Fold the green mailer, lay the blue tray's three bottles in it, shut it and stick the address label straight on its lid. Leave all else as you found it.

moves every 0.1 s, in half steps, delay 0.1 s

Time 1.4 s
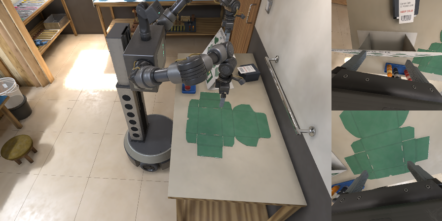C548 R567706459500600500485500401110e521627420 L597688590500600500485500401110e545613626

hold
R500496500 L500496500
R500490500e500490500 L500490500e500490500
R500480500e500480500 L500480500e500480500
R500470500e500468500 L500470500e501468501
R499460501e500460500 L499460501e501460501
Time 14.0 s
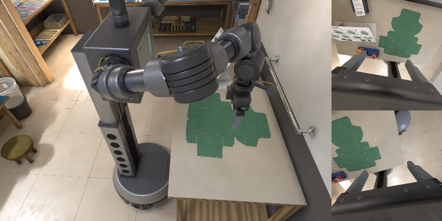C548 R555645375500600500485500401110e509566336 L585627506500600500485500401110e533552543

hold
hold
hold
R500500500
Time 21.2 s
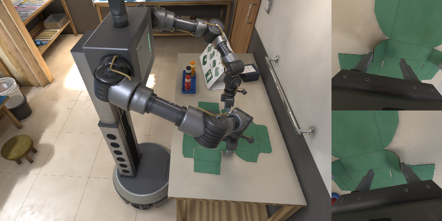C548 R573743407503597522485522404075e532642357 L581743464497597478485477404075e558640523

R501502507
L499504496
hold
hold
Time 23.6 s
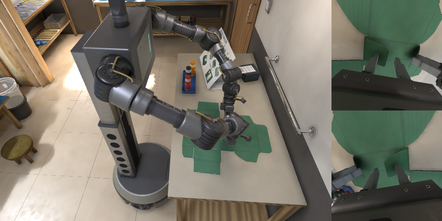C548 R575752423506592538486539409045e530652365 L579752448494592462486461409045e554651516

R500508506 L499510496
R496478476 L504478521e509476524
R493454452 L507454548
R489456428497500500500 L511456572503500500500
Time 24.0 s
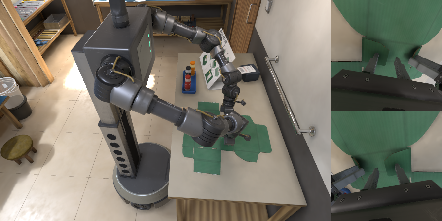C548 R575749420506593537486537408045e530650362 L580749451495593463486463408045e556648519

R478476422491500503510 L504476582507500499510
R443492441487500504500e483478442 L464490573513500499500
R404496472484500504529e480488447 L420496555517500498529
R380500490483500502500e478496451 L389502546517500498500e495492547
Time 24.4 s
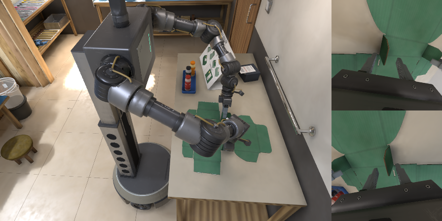C548 R565746409504595530485530406063e527646349 L573746465495595470486470406069e556644532

R374506493484500501500e477506461 L383506546517500498500e493500539
R374510493486500503500e479510470 L383510548516500499500e491508534
R377512493486500503500e481516480 L386512546514500497500e490514524
R379514492486500503500e483520488 L384514547513500499500e488520517
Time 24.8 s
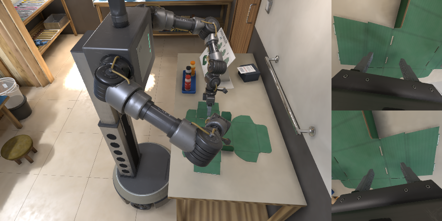C548 R540747407504598520485520403074e523647342 L551747474498598480485480403075e554645539

R381518492487498504500e486526497 L390516544513500499500e487528510
R408532494490498504500 L416532536511500500500e479548509
R444544496494500503500 L447546520e473558506
R475536499 L476538509503500500500e479542504
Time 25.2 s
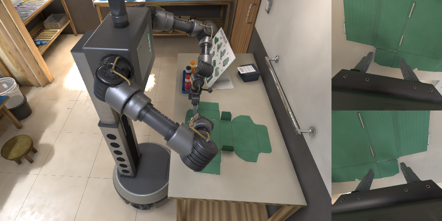C548 R522753405502599513485513402074e520653342 L533753481498599487485487402075e550653541

R494516500
hold
hold
R499500501
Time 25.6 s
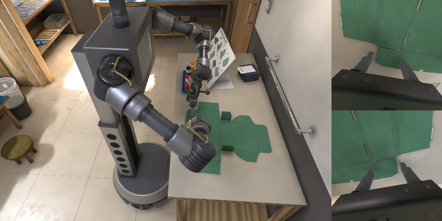C548 R521755405502599513485513402074e519655343 L532755481499599488485487402075e549655542

hold
hold
hold
hold
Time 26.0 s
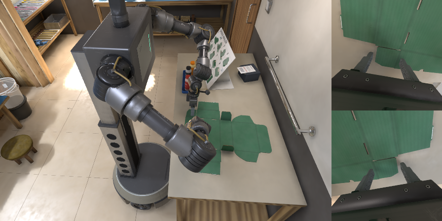C548 R521755406502599513485513402074e519655343 L533755481498599488485487402075e549655541

R498516504494500500500 L499518499506500500500
R498530507492500500500 L497532497507500499500
R498526516 L496526490506502500500
R502508520 L495508483
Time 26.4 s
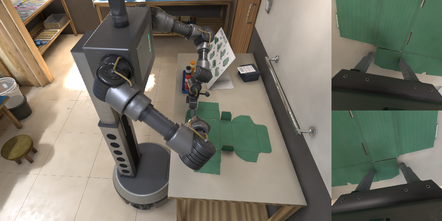C548 R521759407502600508485508402076e520657347 L532759480499600492485491402075e549657537

R502504520501500501500 L496504482500500500500
R503502514e494512503 L497502486
R501494507e487512490 L499494490
R501484507e488506484 L500484492
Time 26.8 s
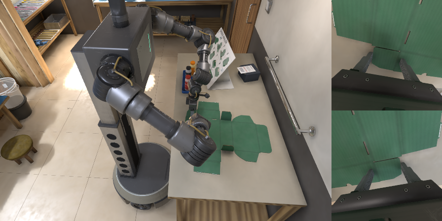C548 R521759408501600507485507401076e520659349 L532759479499600494485493401076e549658535

R503472509507500499500 L499472490493500501500
R501464513509500497500 L497464489492500500500
R502462517510500499500 L496460484490500501500
R504460521511500497500 L496460479487500501500
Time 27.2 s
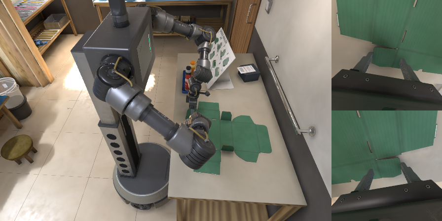C548 R521753409501600510485510402076e520657346 L532753478499600491485490402076e551654537

R507462524514500497500 L496462476484500504500
R506464527517500498500 L495464472482500504500
R506466533518500496500 L495466466482500504500e502486520
R506470533518500496500 L495472466483500502500e501490516
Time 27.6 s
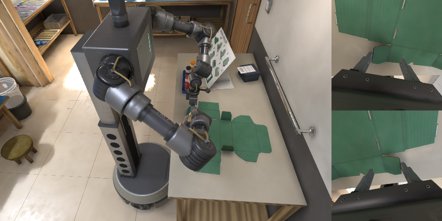C548 R521745413503598518485518403076e519654343 L531745474497598482485482403076e551651541

R505482526514500497500 L498484474486500503500e498496513
hold
hold
hold
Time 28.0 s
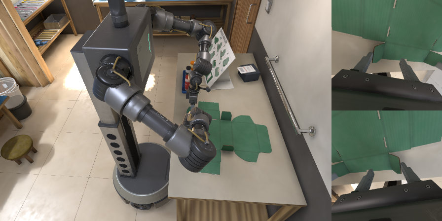C548 R522743415504597522485522404075e519653342 L531743472496597478485477404076e551650541

hold
R498498480517500498500 L504496518484500501500
R493498455527500496500 L506496541473500504500
R489520439534500495500e389508384 L509518558464498506500
R490544449536500494500e392520410 L506544552464500506500
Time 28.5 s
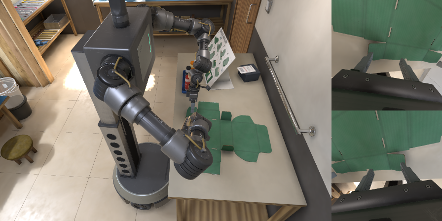C548 R521743410505594533485533407074e507654328 L532743477495594468485467407075e544651559

R494556473530500494500 L504556530470500504500
R501548499521500496500 L501548501479500501500
R507528519511500497500 L500526480
R507506524504500499471 L499504473496500501471
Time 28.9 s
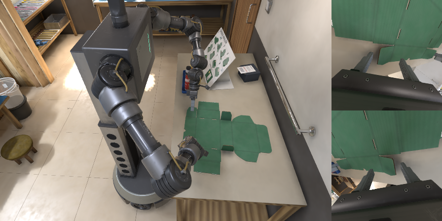C548 R520752406507587549487549414074e497660322 L532752481493587451486451414075e535657567

R505478528 L496478470
R502460531 L492460469
R505460543499500501500 L491460459501500499500e526486469
R509472553496500501500 L491474447504500499500
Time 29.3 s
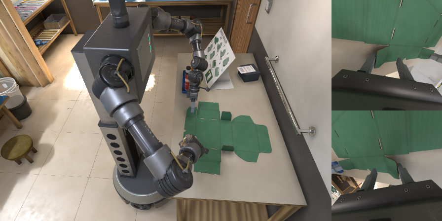C548 R521748412508587549487550414045e500659325 L531748475492587451487450414045e539656563

R511488558493500501500 L493488440507500499500
R511498561490500501500e555508561 L491498439510500499500
R510512560490500501500e552512569 L490510440510500499500
R509524555489500503500 L490524446511500497500
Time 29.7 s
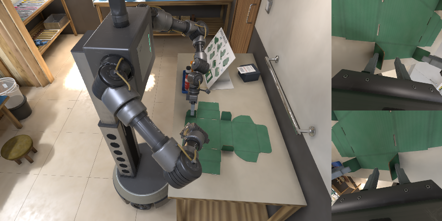C548 R523746423507589545486545412045e510661336 L530746464493589455486455412046e545658550

R506536547489500503500 L493538455513500499500
R505542537489500503500 L492544463513500499500
R502532523 L495532477
R501510504 L497508494
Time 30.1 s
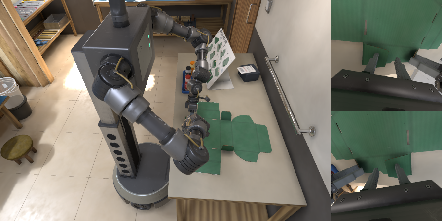C548 R525753432505592538486538409045e515665348 L528753455494593463486462409046e546663537

R496476479 L505476523
R493454452 L507454548e510460551
R489456428496500498500 L511458572504500499500e507454565
R495476416490500501510 L521476580509500497510e503458558
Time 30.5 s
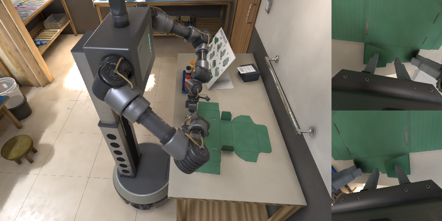C548 R524748426506593537486538408045e514660340 L529748461494593463486463408046e547657544

R536490424486500503500 L560490559514500497500e514458523
R579498430482500504529 L598498542517500498529e526454489
R588506416479500504500 L608506552521500499500
R569514390477500505500e514458489 L599514583524500496500
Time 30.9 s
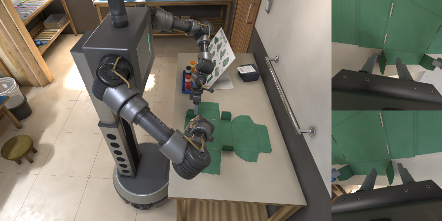C548 R532746411505596528485528405073e517653337 L542746472496596472485472405068e550649546

R544516375476500504500e500464477 L584516605524500496500
R532518375477500502500e496472479 L570518608523500495500
R523534403480500502500 L553534585518500496500
R517548437487500501500 L534550556513500499500
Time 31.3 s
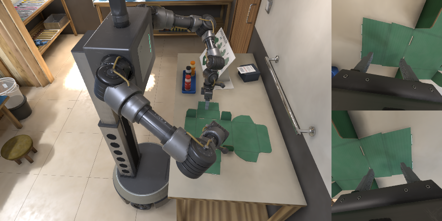C548 R542749388502599513485513402074e516647333 L558749492498599487485487402075e550645550

R508540470 L519540526
R503518489
hold
hold
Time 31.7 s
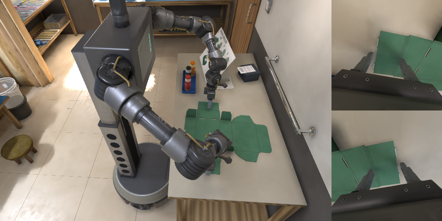C548 R544756382501600509485509402074e516650334 L562756497498600491485491402075e550647549

hold
hold
hold
R501500499
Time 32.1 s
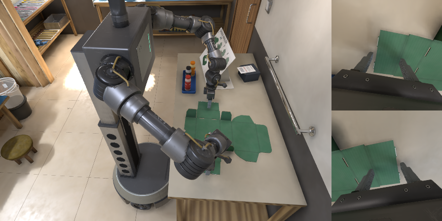C548 R543755382502600509485509402074e516650334 L561756497498600491485491402075e550647549

hold
hold
hold
hold
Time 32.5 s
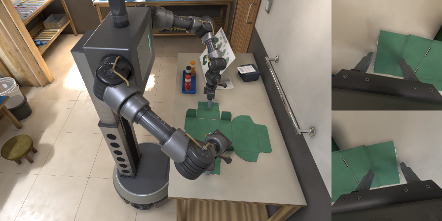C548 R543755382502600509485509402074e516650334 L561755497498600491485491402075e550647549

R501516501 L501516499
R501528504 L500530497
R501524513 L497524489
R504508521 L498506480
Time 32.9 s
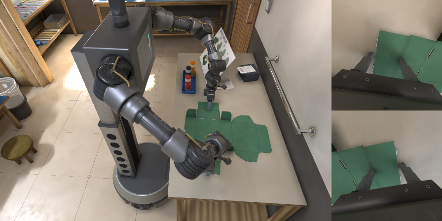C548 R544759382502600508485508402075e516652336 L561759497498600492485492402075e550649547

R504504521 L499504479
R504502516503500500500 L499500484
R501490507 L502488493497500500500
R501478504 L502478496
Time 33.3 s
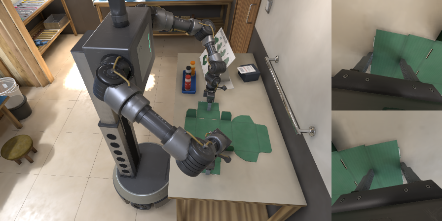C548 R544758384501600507485507401076e517652338 L561758495498600493485493401076e550650546

R500482497 L503484503
R499498490 L503498509
R499514490 L501512510
R499518496 L501516504
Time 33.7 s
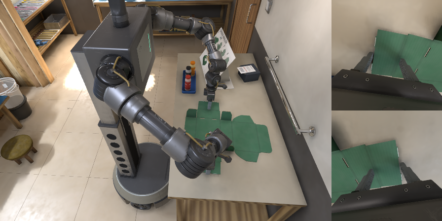C548 R544757383502600508485508402074e516652336 L561757496499600492485491402075e550649548

R503512509 L499514493
R502504517 L499504484e506500483
R503494514 L497494486
R501484507 L499484490
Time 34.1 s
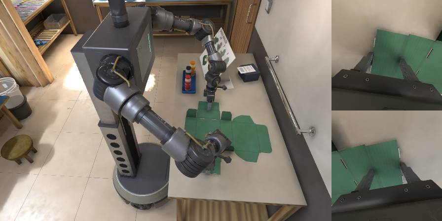C548 R544758384501600508485508401075e516653337 L561759495499600492485492401076e550649546

R501472504504500499500e503478489 L499470493496500501500
R501462507507500499500 L499462493494500500500
R501454513510500499500 L497454489492500500500
R501448516510500499500 L496448484490500501500
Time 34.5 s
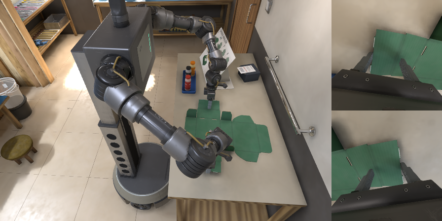C548 R544752385502599511485511402075e516648334 L561752494499599490485490402076e551646549

R502444520513500499500 L496444479486500503500
R507444524514500497500 L496444476484500504500
R506444530517500498500 L496444470483500502500
R506446533517500498500 L495446466483502502500e501472518
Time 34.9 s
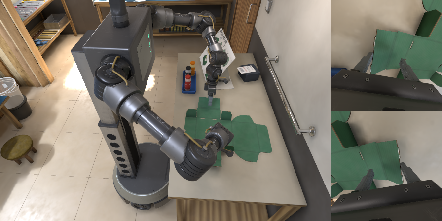C548 R545741389503598519485519403075e515643330 L560741490497598481485481403075e550640554

R505450537520500498500 L494450464480500502500
R506454536520500498500 L495454463480500502500
R505470526514500497500 L496470473486500503500
hold
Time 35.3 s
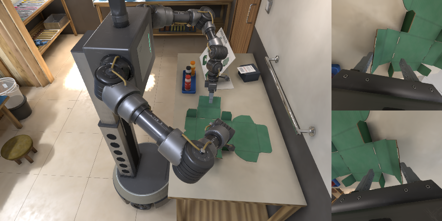C548 R546733395504595530485530406074e513641327 L559733484496595470485470406075e550637557

R500498503
hold
hold
hold
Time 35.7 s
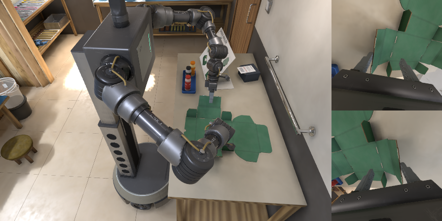C548 R546733395505595530485531406074e513641327 L560733484496595470485470406075e550637557

R499508499519502491476e461514468 L499508501477498497475
R499518496536506480460e422532442 L498516504461494491460
R497534491532510472460e412544443 L498534510462490484460
R496542490518512472460 L500540511475488480460
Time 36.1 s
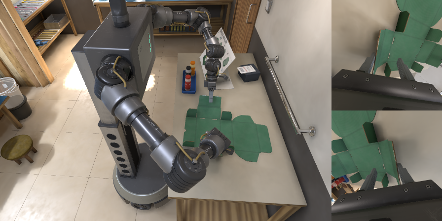C548 R546736394516588545486547413042e502646319 L560736484502588453486454412045e542643568

R496538484509510480460 L502538517485490487460
R498524480509504492472 L507524521489494494469
R500510486507502496500 L505510514
R500502497 L500502503497500500500
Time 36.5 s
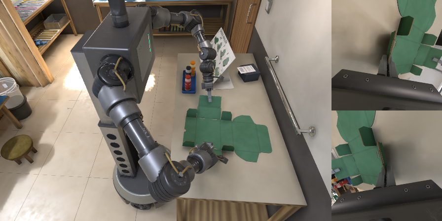C548 R545741391525584549487553416002e495651315 L560741488509584446487447416003e535648574

R501482513501500499500 L496482487497500500500
R505464528 L492464472
R508460543497500500500 L492458457501500501500
R509466550493500501500 L493466449507500499500
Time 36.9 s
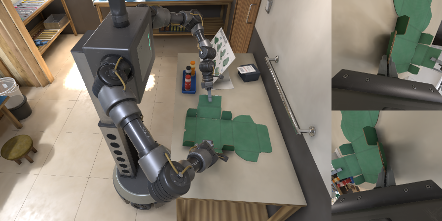C548 R546736396525584549487553416002e497649316 L559736483510583446487447416002e537646573

R512476555490500501500 L491478445511500497500e542488449
R511482558487500501500e561492547 L491484442514502497500e547490436
R510490560486500503500 L491490442516502499500e545494429
R509496561483500502500 L490496440516502499500e544498419
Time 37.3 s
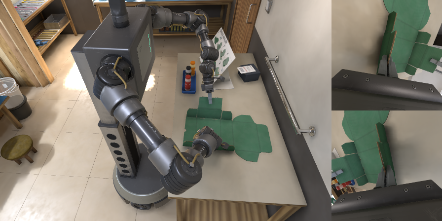C548 R548733406524588541486545412002e508648324 L558733473511588454486456412002e545644562

R509504561483500502500 L490502440517500498500
R507508557483500502500 L490508443517500498500
R505506537490500501500 L492506460
R501502513 L498502483
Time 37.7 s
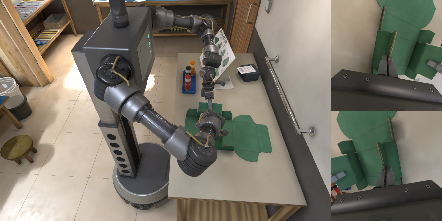C548 R549734416523593530485534407002e519648338 L556734463513593464486466407002e552645546

R498496483510500499500 L501494516490500501500
R492492463521500496500 L505490540480500505500
R490494446527500496500 L506494555474500505500
R490500443526500495500 L507500557473500504500
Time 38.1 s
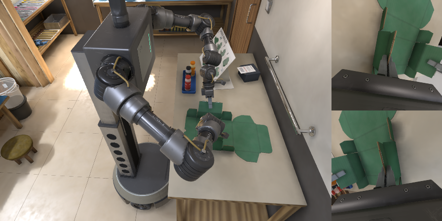C548 R548733410523589540486543411002e511649328 L557733469511589455486457411002e547645558

R490506443526500495500e421504432 L507506557473500504500
R490512443528502495533e422506442 L510510557472500505533
R490524443537502495500e418514449 L510522557463500508500
R483530447541500494500 L503530555457500508500
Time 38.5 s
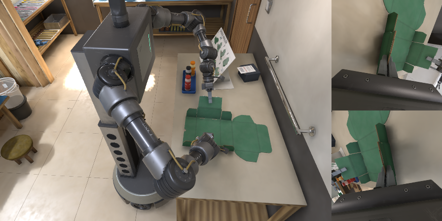C548 R546735399526578556487561421009e495650316 L559735480507578438488439421016e536647574

R444520465531500495500 L469522549469498505500
R404502489514500495507 L433504537e451500550
R382492513499496490500 L409494526496500498500
R388488524486488483500 L403494521500500497505
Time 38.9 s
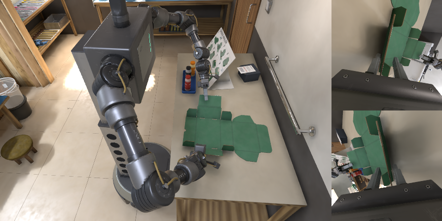C548 R531737395529569566491570430030e479652308 L549737488507569428489429431035e525649584

R421486542471476470500 L416502502513496490500
R452484557457466458500 L434508483526490481500
R470484564450460451500e530534529 L451512464537486473500
R477486563449458449506e530548537 L463514458543484470500
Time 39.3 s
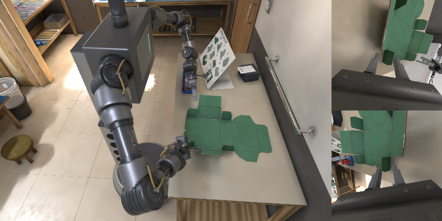C548 R519734404534575556518553417030e476655308 L536738487516576437486438423040e521651586

R482492562450456451500e517566547 L467510454545484468500
R485500562453456451500e495586555 L468508458543486470500
R493508559456456454500e472596560 L477504473530490479500
R499516557460456455500e455598565
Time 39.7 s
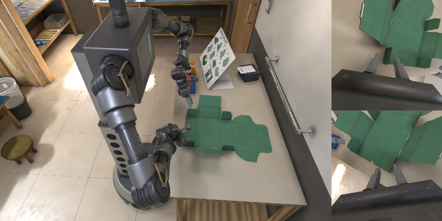C548 R516733417547578542558508419036e479672320 L528740478538585464485467407040e523669570

R504520554463456458500e446596571
R506524555463456458500e446592577 L503502503
R507524557461456457500e452584582
R507526560460452452500e463570585
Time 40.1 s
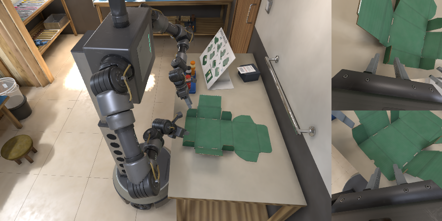C548 R516737428556573538576471442036e469689334 L528740478539585465485469406040e523670570

R507526562457448450500e476558584
R510526565456448448500e490546576
R509522558460454455500e500532564 L500500500
R505514537475472471500
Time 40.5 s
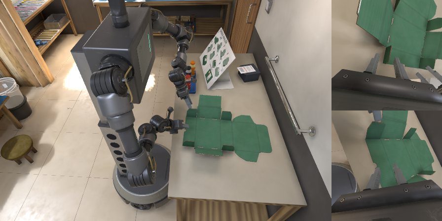C548 R518742441566564540574435482036e467698349 L528740478539585465485469406040e523670570

hold
hold
R500500497500500500500
hold
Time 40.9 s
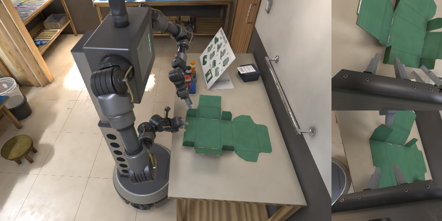C548 R518743442567562540571430488036e467699351 L528740478539585465485469406040e523670570

L500504489499500496500
L503510489497498489500
L503516492499496484500e418576490
L506520500500494483500e413578481
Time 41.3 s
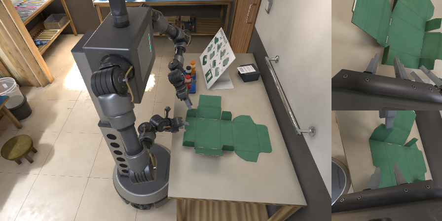C548 R518743442567562540571431489036e467699350 L529741476544583465485468406040e515678569

L506520500500494480500e421570473
R500500500 L507522499500494480500e430560467
L511530492498490472500e416566456
L513542488498486460460e399574441
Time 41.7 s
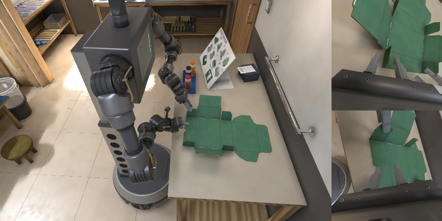C548 R518743442567562540571431489036e467699350 L530746475556576467485470406040e501690563

L507536490501488463500e415558449
L503518497e453530471
Le486510491
L503502500499500499500
